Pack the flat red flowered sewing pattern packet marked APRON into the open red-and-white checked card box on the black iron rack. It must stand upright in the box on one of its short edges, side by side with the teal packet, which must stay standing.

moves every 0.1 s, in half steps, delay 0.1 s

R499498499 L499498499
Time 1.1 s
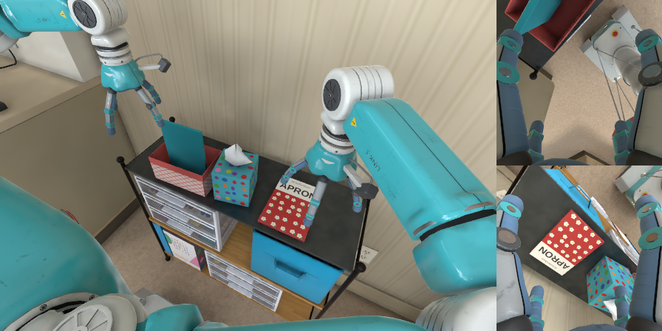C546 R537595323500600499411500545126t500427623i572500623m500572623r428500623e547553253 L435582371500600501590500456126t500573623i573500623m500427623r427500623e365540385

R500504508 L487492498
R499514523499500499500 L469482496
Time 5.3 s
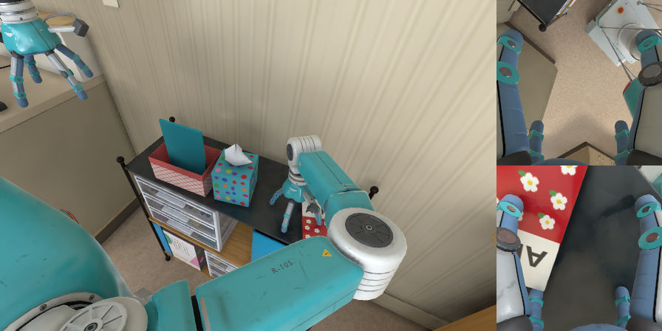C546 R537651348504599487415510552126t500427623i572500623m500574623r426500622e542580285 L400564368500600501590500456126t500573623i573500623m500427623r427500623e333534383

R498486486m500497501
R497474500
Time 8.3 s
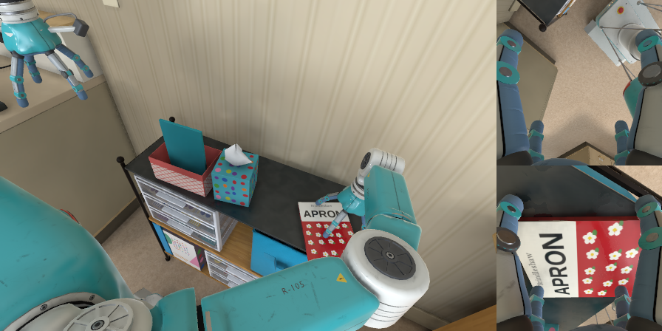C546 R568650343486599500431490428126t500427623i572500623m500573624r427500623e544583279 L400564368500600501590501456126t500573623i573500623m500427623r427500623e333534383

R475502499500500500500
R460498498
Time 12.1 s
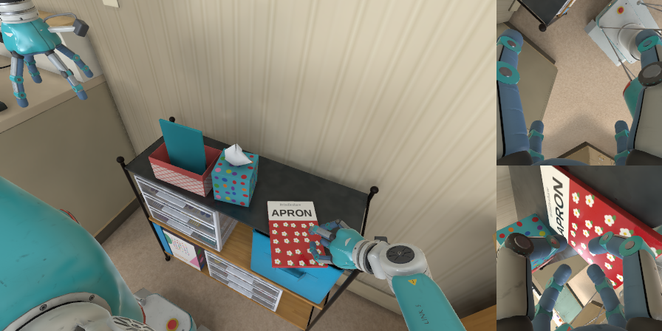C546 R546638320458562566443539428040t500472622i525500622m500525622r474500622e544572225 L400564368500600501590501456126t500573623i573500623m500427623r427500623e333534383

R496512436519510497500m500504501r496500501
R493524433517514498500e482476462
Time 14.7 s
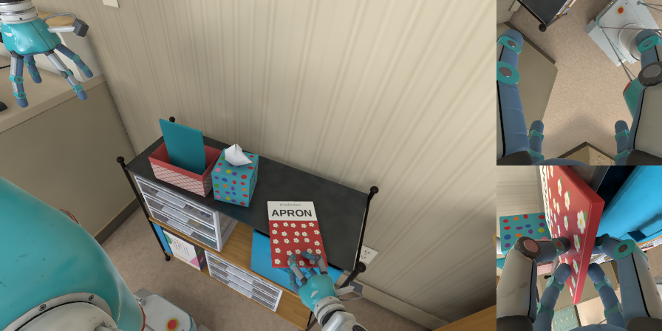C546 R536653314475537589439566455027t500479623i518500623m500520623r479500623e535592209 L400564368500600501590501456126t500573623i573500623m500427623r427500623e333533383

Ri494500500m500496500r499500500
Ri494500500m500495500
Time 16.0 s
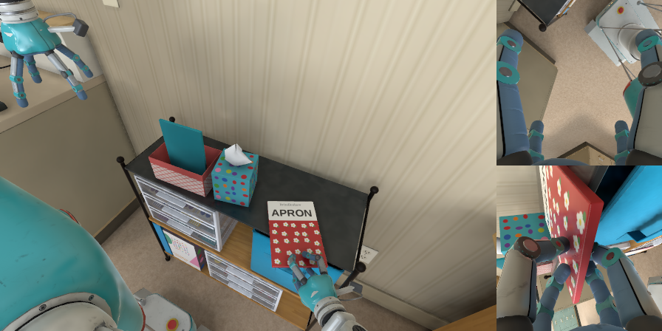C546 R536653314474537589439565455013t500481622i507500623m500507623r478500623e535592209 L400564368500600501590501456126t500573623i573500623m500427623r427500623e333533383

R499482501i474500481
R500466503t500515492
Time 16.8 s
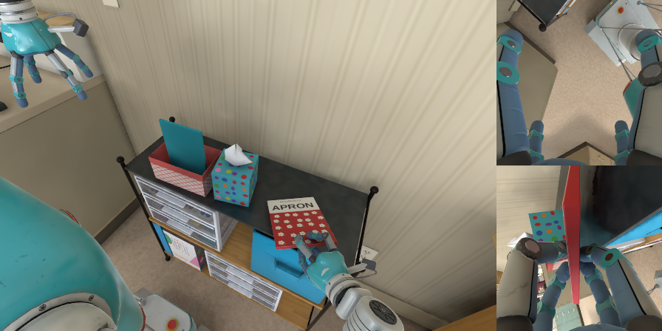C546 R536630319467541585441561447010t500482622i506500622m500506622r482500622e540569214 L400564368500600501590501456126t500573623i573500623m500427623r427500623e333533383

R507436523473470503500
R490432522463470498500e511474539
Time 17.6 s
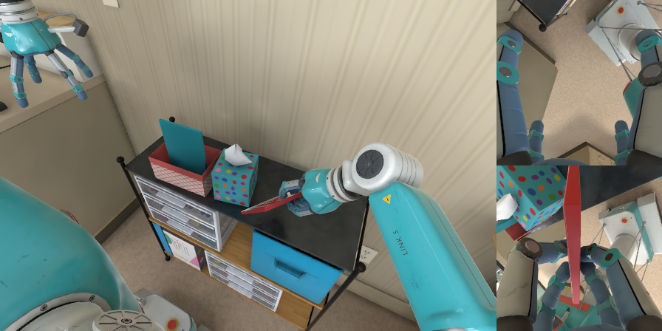C546 R522602329458587528474518405010t500482622i506500622m500506622r482500622e549572244 L400564368500600501590501456126t500573623i573500623m500427623r427500623e333534383

R412434531464510481500e501486629
R408442532469520487500e490466620
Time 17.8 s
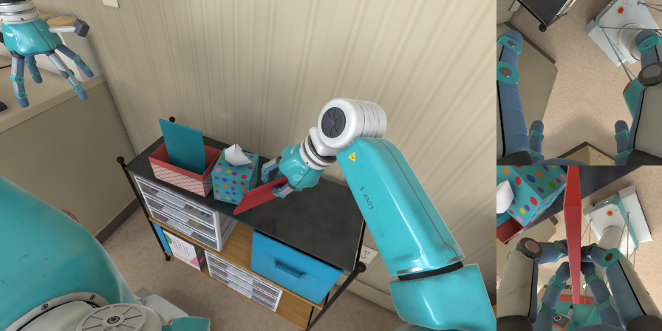C546 R515597331465592519473509404010t500482622i506500622m500506622r482500622e549573251 L401564368500600501590501456126t500573623i573500623m500427623r427500623e333533382

R408450538472528490500i476501483m501478484r521501488
R409456542472532493500i476501483m501478484r521501488
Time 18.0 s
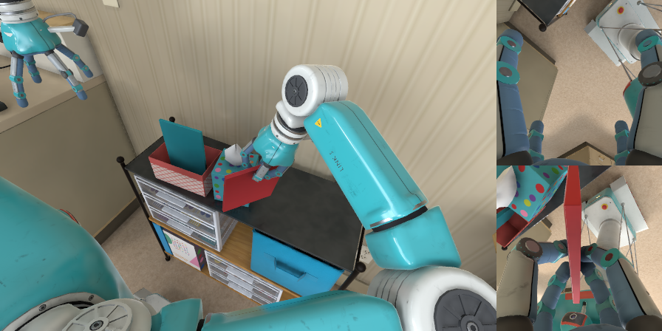C546 R503591336471595510462498408010t500482622i506500622m500506622r482500622e547567271 L400564368500600501590501456126t500573623i573500623m500427623r427500623e333533382

R407460547472534496500i476501483m501478484r521501488
R407464549472534499500i476501483m502478484r521501488e447452605
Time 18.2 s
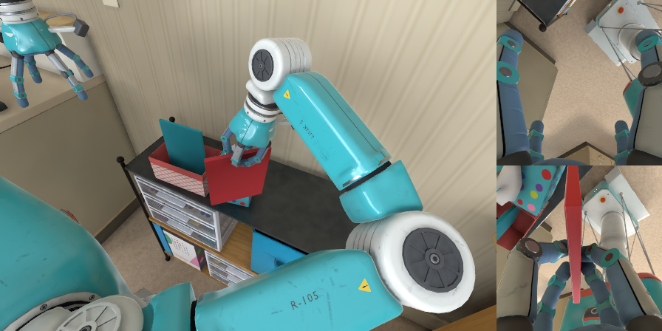C546 R496588340473596504453491412010t500482622i506500622m500506622r482500622e545566278 L400564368500600501590501456126t500573623i573500623m500427623r427500623e333533382

R410466552472534499500i476501483m502478484r521501488e437448600
R414470557473534497500i476501483m502478484r521501488e431446590
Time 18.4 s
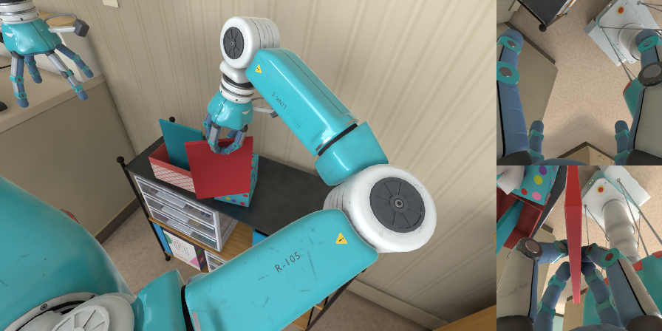C546 R483584347474597495440480423010t500482622i506500622m500506622r482500622e535558296 L400564368500600501590501456126t500573623i573500623m500427623r427500623e333533382

R416474560479532498500i476501483m502478484r521501488e428448576
R416476563486534499500i476501483m502478484r521501488e427458566
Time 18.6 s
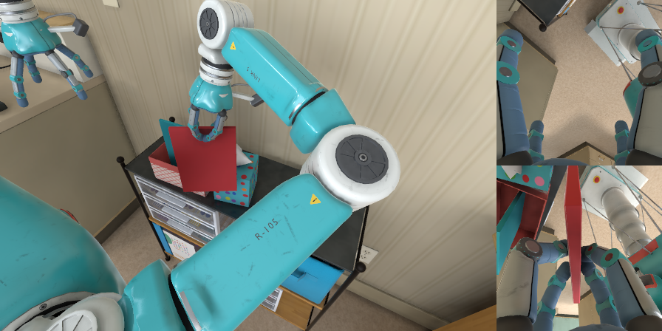C546 R474581354474596490431474432010t500482622i506500622m500506622r482500622e527552304 L400564368500600501590501456126t500573623i573500623m500427623r427500623e333533382

R419480566494534500500i476501483m502478484r521501488e428472560
R423482567503534500500i476501483m502478484r521501488e434480549
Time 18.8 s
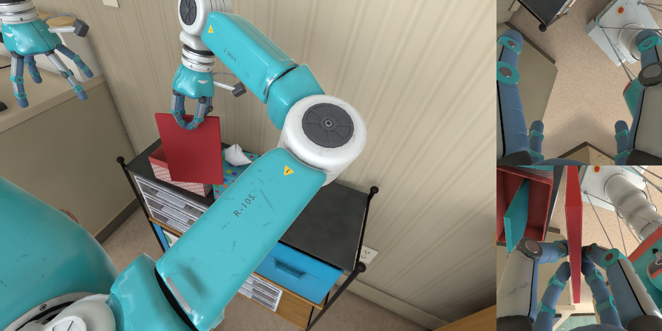C546 R465579361473596490423472443010t500482622i506500622m500506622r482500622e519549311 L400564368500600501590501456126t500573623i573500623m500427623r427500623e333533382

R429486565510532499500i476501483m502478484r521502488e439486542
R441490557514528498500i476501482m502478484r521502487e450486529
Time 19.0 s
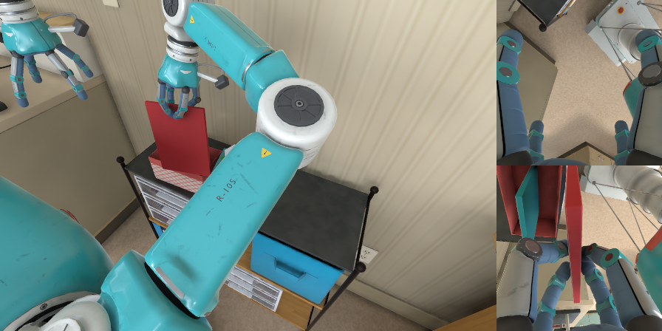C546 R459578367473596494418473450010t500482622i506500622m500506622r482500622e516548314 L400564368500600501590501456126t500573623i573500623m500427623r427500623e333533382

R455494546516522497500i476502482m502478484r521502487
R469494534516516497500i476502482m503478484r521502487
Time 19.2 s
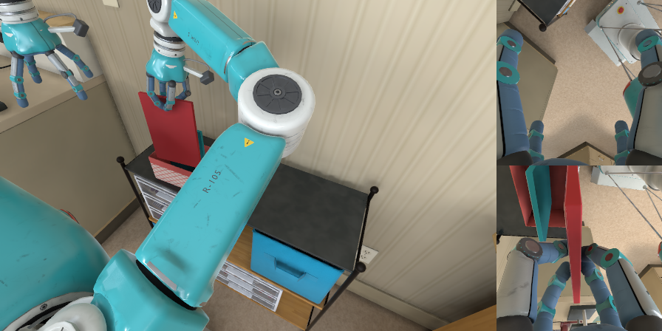C546 R452578375474597503412478458010t500482622i506500622m500506622r482500622e508545318 L400564368500600501590501456126t500573623i573500623m500427623r427500623e333533382

R478494523513512496500i476502482m503478484r521502487
R488496511i476502483m503478485r521502488
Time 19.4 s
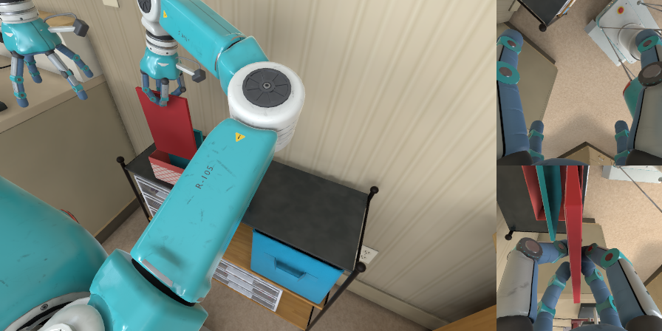C546 R450578377475597508410480461010t500482622i506500622m500506622r482500622e507545318 L400564368500600501590501456126t500573623i573500623m500427623r427500623e333533382

R496496501i476502483m503478485r521502488
Ri476502482m503478484r521502487
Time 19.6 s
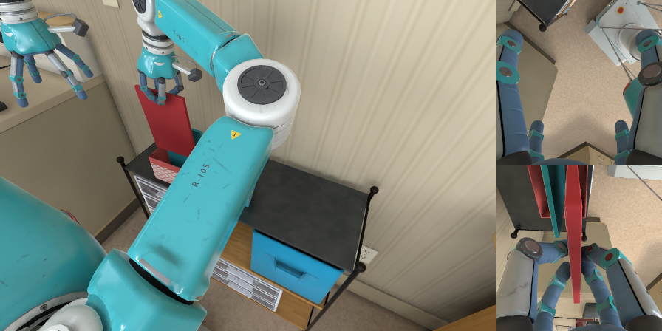C546 R449578378476597510409481462010t500482622i506500622m500506622r482500622e505544319 L400564368500600501590501456126t500573623i573500623m500427623r427500623e333533382

Ri476502483m503478484r521502488
Ri476502483m503478484r521502488
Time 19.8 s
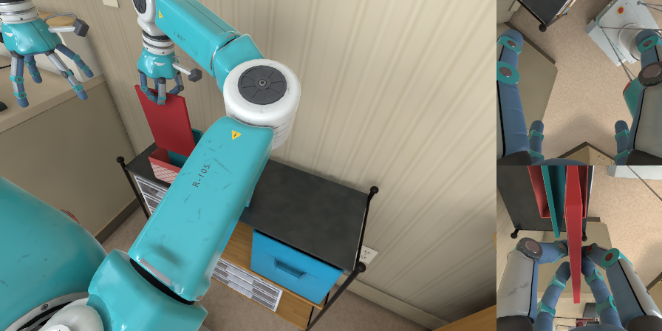C546 R449578378476597510409481462010t500482622i506500622m500506622r482500622e505544319 L400564368500600501590501456126t500573623i573500623m500427623r427500623e333533382

Ri476502483m503478484r521502488
Ri476502483m503478484r521502488
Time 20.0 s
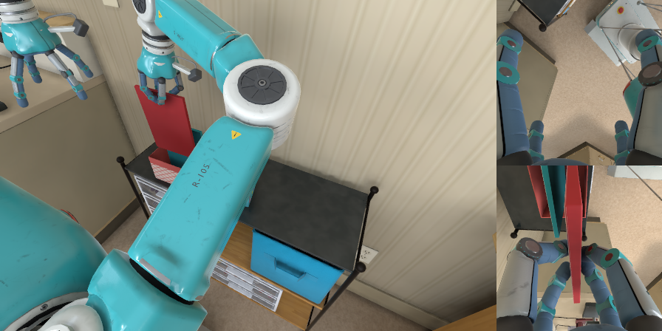C546 R449578378476597510409481462010t500482622i506500622m500506622r482500622e505544319 L400564368500600501590501456126t500573623i573500623m500427623r427500623e333533382

R500498497i476502483m503478484r521502488
Ri476502483m503478484r521502488
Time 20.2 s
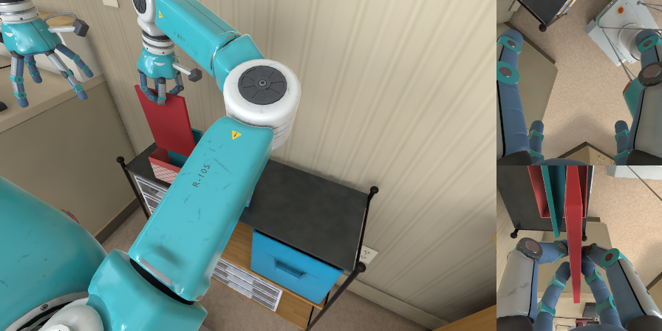C546 R449578378476597510409481462010t500482622i506500622m500506622r482500622e506544319 L400564368500600501590501456126t500573623i573500623m500427623r427500623e333533382

Ri476502483m503478484r521502488
Ri476502483m503478484r521502488
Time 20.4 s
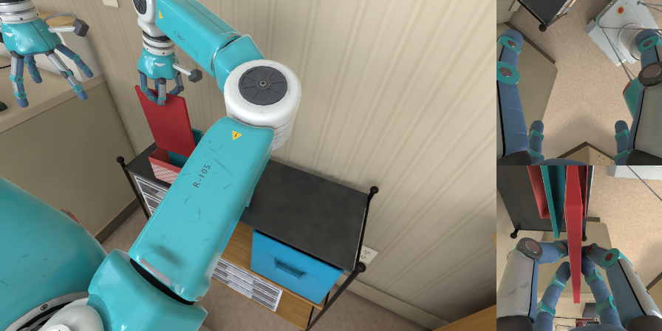C546 R449578378476597510409481462010t500482622i506500622m500506622r482500622e506544319 L400564368500600501590501456126t500573623i573500623m500427623r427500623e333533382

Rt501513493i476502483m503478484r521502488
R500506497t501513493i476502483m503478484r521502488
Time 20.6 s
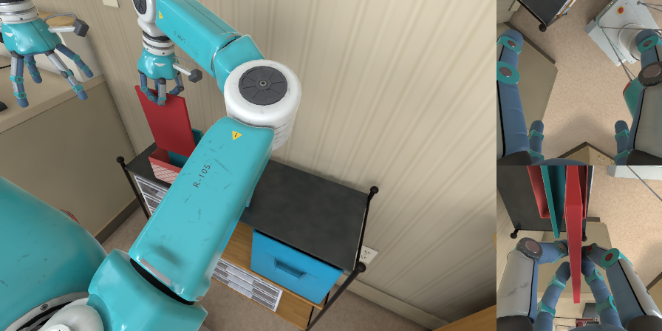C546 R449578378476597510409481462010t500482622i506500622m500506622r482500622e506544319 L400564368500600501590501456126t500573623i573500623m500427623r427500623e333533382

R504526496499500501500t501513493i476502483m504478484r521502488
R506544495t501513493i476502483m504478484r521502488
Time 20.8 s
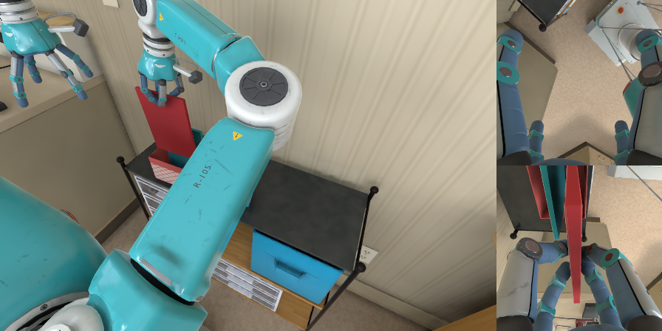C546 R449579378476597510409481462010t500482622i506500622m500506622r482500622e506545319 L400564368500600501590501456126t500573623i573500623m500427623r427500623e333533382

R503556492t501513493i476502483m504478484r521502488
R496560487t501513493i476502483m504478484r521502488
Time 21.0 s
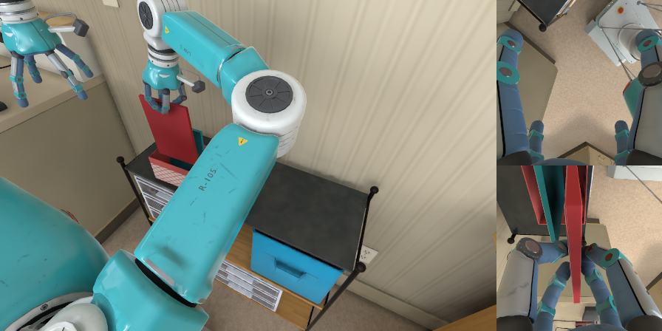C546 R450587377475596509410480462010t500482622i506500622m500506622r482500622e509549319 L400564368500600501590501456126t500573623i573500623m500427623r427500623e333533382

R494560484501500499500t501513493i476502483m504478484r521502488
R494560484504500499500t501513493i476502482m504478484r521502488
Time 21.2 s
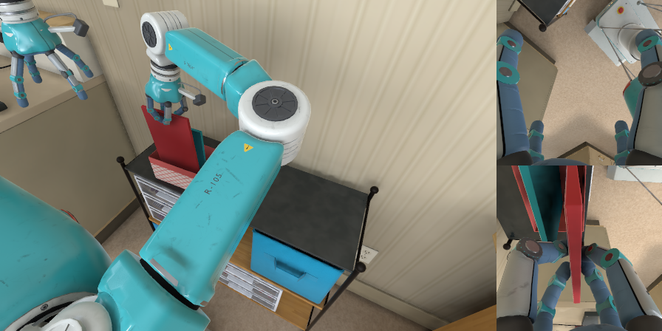C546 R450594376476596510409481462010t500482622i506500622m500506622r482500622e511553319 L400564368500600501590501456126t500573623i573500623m500427623r427500623e333533382

R495560486504500499500t501513493i476502482m504478484r521503488
R496552490t501513493i476502482m504478484r520503488
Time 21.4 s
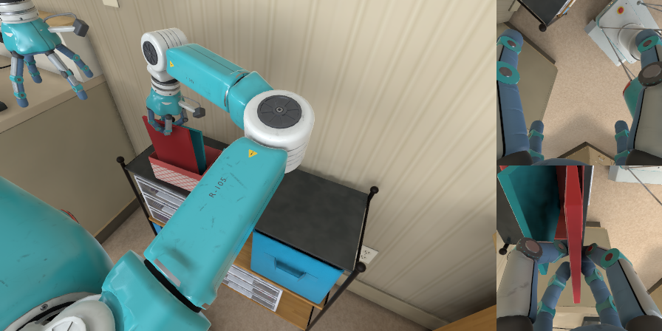C546 R449601374476596511409482462010t500482622i506500622m500506622r482500622e513556318 L400564368500600501590501456126t500573623i573500623m500427623r427500623e333533382

R496536493501500499500t501513493i476502483m504478484r520503488
R497522494t501513493i476502483m504478484r520503488
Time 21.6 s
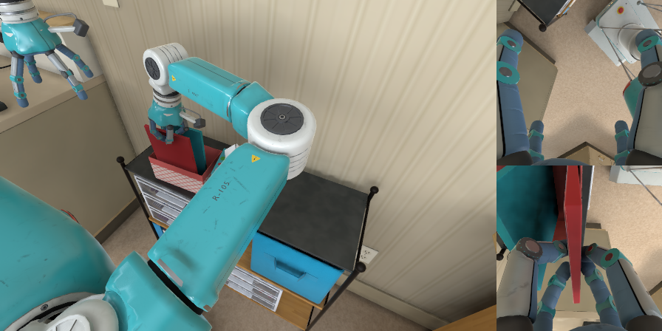C546 R449606374476596512409482462010t500482622i506500622m500506622r482500622e513558318 L400564368500600501590501456126t500573623i573500623m500427623r427500623e333533382

R499514496501500499500t501513493i476502482m504478484r520503488
R500508497t501513493i476502482m504478484r520503488
